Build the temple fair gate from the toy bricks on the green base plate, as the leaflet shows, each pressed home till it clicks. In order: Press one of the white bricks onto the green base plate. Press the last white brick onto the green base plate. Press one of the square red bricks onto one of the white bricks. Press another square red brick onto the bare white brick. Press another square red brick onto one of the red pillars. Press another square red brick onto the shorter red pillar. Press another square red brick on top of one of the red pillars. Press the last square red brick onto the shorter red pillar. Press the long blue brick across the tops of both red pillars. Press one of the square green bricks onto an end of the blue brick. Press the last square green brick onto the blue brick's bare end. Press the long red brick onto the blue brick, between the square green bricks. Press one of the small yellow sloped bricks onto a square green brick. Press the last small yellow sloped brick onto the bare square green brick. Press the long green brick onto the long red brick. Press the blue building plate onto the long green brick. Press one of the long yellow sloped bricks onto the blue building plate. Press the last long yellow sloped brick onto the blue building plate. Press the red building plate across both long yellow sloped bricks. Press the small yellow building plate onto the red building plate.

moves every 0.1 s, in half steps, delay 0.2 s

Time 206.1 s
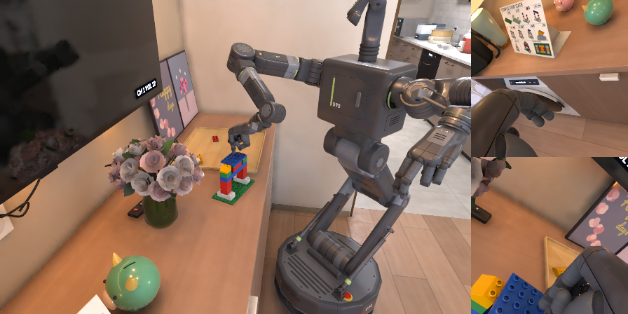C528 R498627508485598508414483547000t521544580i517549625m506544575r490540567l478539559e504550558 L597591392500600500584500554078t515500624i524407626m506407625r490460566l479461560e694548419

hold
hold
hold
hold
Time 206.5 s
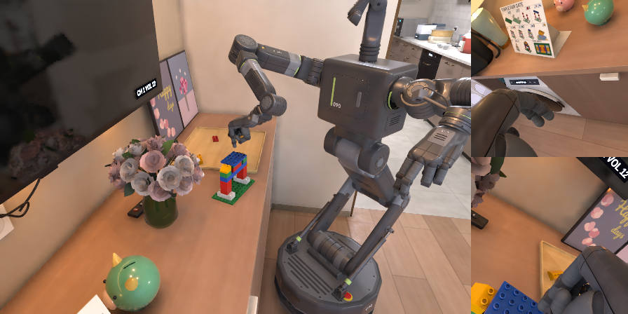C528 R498621508485598508414483547000t521544580i517548624m506544575r490540567l478539559e505544558 L597591392500600500584500554078t515500624i524407626m506407625r490460566l479461560e694548419

R501498502t500500502i499503501
Rt499498517i498517504
Rt497482538i497538504
Rt495453540i499544501l501500500
Rt496450524i500539496
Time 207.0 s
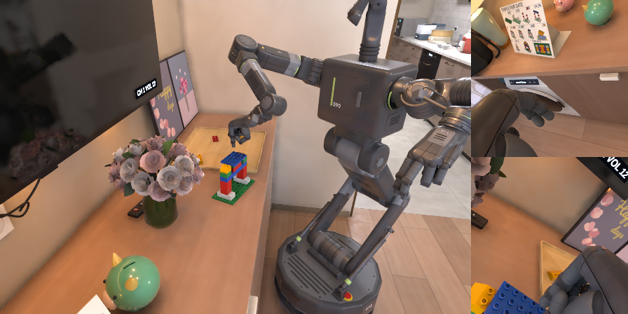C528 R498621508485598509414483547000t520544591i516558627m506544575r490540567l478539559e505544558 L597591392500600500584500554078t515500624i524407626m506407625r490460566l479461560e694548419

Rt498463504i501524495
Rt499483497
hold
hold
